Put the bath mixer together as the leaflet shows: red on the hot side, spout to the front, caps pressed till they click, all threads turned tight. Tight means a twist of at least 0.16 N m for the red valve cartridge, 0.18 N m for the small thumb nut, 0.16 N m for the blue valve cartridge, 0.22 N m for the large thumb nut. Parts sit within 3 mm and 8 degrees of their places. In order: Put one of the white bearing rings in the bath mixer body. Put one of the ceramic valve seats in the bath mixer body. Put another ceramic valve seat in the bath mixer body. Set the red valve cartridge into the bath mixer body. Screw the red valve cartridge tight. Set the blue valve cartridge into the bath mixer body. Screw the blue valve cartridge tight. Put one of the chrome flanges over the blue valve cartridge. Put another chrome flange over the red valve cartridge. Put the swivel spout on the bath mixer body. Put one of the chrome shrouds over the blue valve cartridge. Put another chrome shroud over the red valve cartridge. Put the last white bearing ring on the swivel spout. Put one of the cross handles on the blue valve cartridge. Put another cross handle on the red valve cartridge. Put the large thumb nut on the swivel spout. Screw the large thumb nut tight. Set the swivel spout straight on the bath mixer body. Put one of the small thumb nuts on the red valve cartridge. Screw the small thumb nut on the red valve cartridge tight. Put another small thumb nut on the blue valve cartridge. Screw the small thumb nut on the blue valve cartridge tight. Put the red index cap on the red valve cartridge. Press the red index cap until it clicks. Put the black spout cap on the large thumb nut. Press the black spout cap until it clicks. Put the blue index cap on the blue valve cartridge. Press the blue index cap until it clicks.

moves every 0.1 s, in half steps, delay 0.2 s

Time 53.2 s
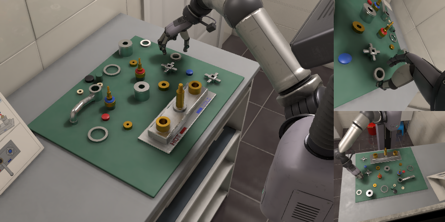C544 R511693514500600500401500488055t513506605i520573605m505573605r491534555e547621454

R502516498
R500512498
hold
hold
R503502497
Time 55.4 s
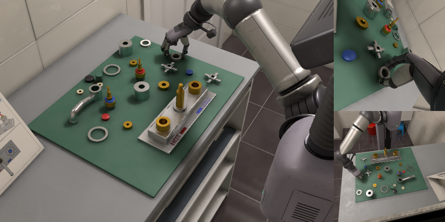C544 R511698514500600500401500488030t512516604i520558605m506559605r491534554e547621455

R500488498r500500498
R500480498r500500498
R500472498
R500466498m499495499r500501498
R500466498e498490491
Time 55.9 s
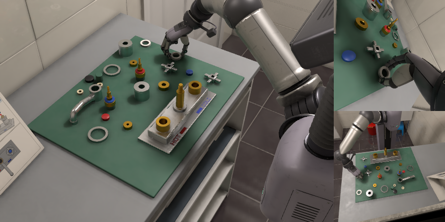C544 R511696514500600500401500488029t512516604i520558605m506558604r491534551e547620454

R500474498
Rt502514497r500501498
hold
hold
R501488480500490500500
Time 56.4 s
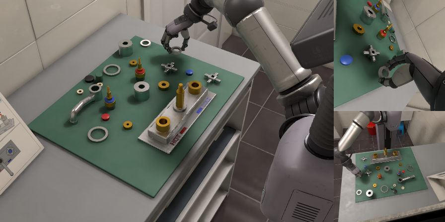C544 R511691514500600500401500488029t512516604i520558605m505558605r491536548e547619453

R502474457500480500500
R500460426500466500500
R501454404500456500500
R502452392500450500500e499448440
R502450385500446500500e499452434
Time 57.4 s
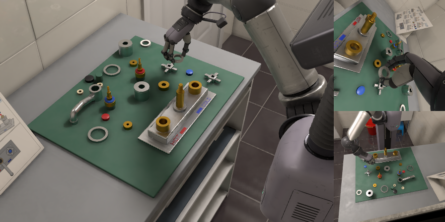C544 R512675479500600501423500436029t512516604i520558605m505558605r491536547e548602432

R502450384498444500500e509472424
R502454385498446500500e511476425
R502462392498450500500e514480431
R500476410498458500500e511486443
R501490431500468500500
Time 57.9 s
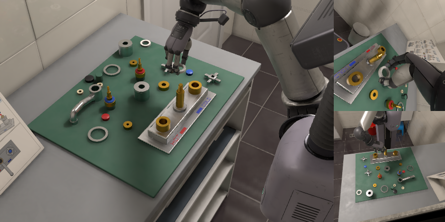C544 R512665455500600500455500411029t512516604i520558605m505558605r491536547e551596416

R499498459500480500500
hold
hold
hold
hold
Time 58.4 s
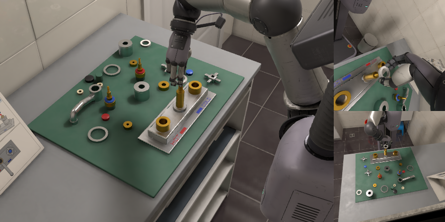C544 R512664446500600500469500405029t512516604i520558605m505558605r491536547e552594410

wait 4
R502508498
R504518501
R504534501
R502542500
R502540498
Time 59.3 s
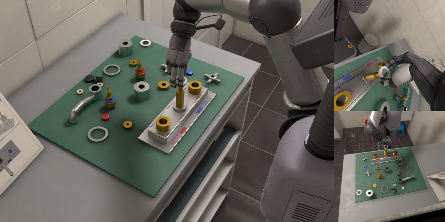C544 R512668446500600500469500405029t512516604i520558605m505558605r491536547e551595412

R500530498
R500522498e487506501
R500518498
R500512498
hold
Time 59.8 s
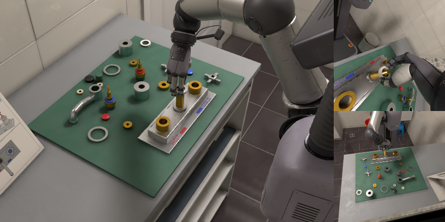C544 R512674446500600500468500405029t512516604i520558605m505558605r491536547e549596413

hold
hold
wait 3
R500516498
R500534498t501514498m501494498
R500550498
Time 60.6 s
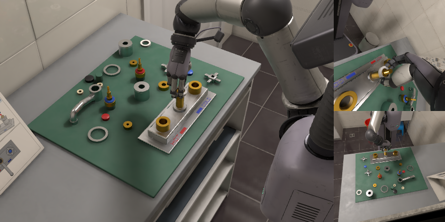C544 R513675446500600500469500405029t512516604i520558605m505558605r491536547e548596413

R500554498
R500544498e481516512
R500532498t501510498i498493498m500497499
R500516498
R500508498
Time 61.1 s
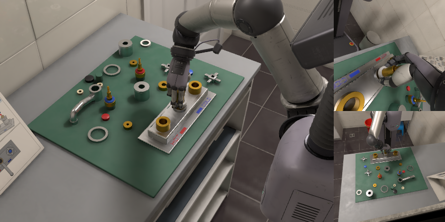C544 R512686446500600500469500405030t512516605i520558605m506558605r491536547e545599417

hold
hold
hold
Rt501508499i500495499m500498499
Rt500503500i500498500m500499500
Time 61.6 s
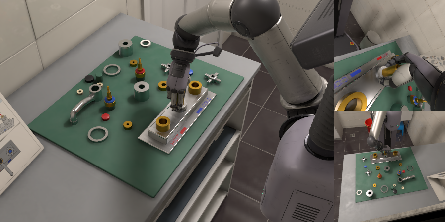C544 R513687446500600500468500405030t512516604i519558605m506558605r491536547e544600417

Rt500499500i500501500m500501500
Rt500498500i499502500m500502500
Rt500497500i499503500m500503500
Rt500496500i500504500m500504500
Rt501494500i501508500m500508500r500499504
Rt501497500i501507500r500498505
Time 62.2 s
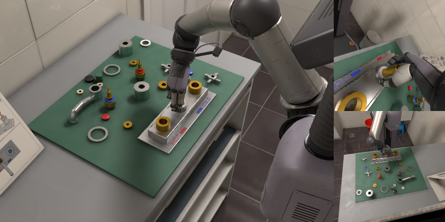C544 R513687446500600500468500405038t511511605i519562605m506562605r491536547e544600417

Ri501505500m499505500r500498506
Rr500499504
R500494498i500501500r500500503
R500474498i500501500
R496450499500502500500
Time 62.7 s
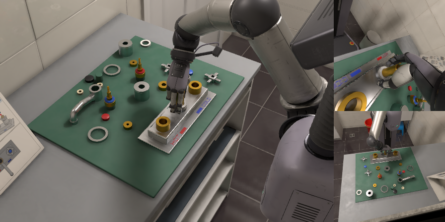C544 R513686446500600500468500405047t512509605i520568605m505569605r491534554e544600417

R485422503500508500500r500500501
R467404509500514500500e517486479
R449396515500522500500e508492483
R436396518500526500500e500498490
R434400520500530500500e498502500
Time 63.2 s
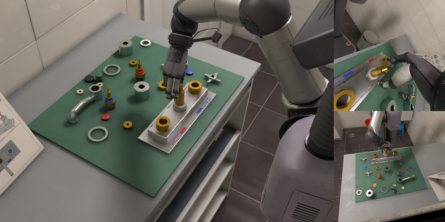C544 R508671448500600500462500408047t512509605i520569605m505569605r491534556e548597413

R436406518500528500500e497504505
R447422515500524500500e494504507
R460442511500518500500
R476466505
hold
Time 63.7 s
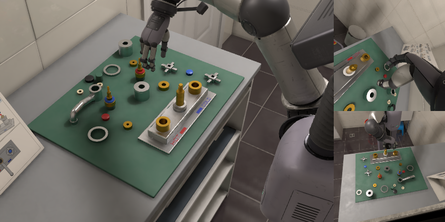C544 R495652452501600500445501417047t512509605i520569605m505569605r491534556e547597414

hold
R500498498
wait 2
R501502496498502498500
R500508492497504493500e500502502
R497518487497506485500e499502506
R494530480498510475500e500502510
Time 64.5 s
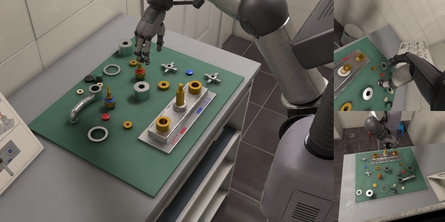C544 R494651452502600499443501418047t512509605i520569605m505569605r491534556e547598414

R494538472500512465500e499504514
R492546465503516460500e498504516
R487548458506520456500e498506518
R482548451510524457500e498504520
R476546445516526458500e499506524
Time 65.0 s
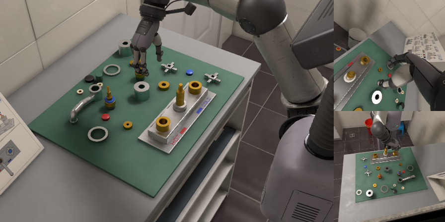C544 R494658447523597498438513423047t512509605i520569605m505569605r491534556e547598417

R468540441520526466500e501506525
R457530435526530475500e500506527
R446518430528532486500e502506527
R437504426527534500500e504506530
R428490428522534513500e506510538
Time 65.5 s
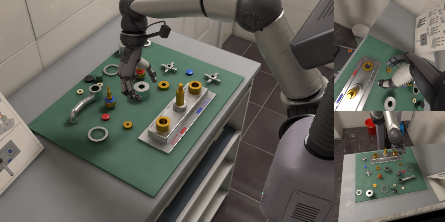C544 R487667434550587504430543443047t512509605i520569605m505569605r491534556e546600423

R424480446515528524500e506518557
R427474479507520532500e506532583
R433472524500514537500e509546603
R440470564497512538500e514558610
R449468591497516538500e519564605
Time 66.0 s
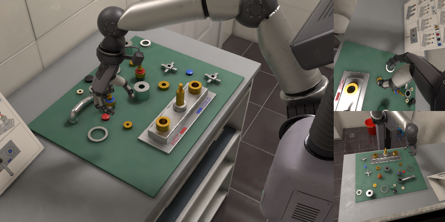C544 R472665425539592506416538461047t512509605i520569605m505569605r491534556e547605436

R457466607500520537500e524564594
R468468614500526535500e529560580
R478470614501528531500e530554566
R489476604500526527500e527546553
R495480587501522521500e524536540
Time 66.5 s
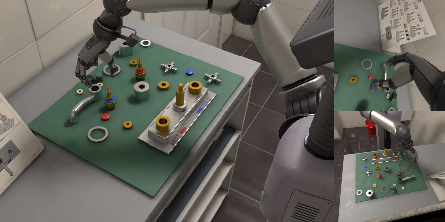C544 R461658445513599501404512474047t512509605i520569605m505569605r491534556e552618456

R500486564501516515500e519524527
R502492537500510508500e513512515
R500496516e505506507
R501498504e502502502
R500498498e500502500
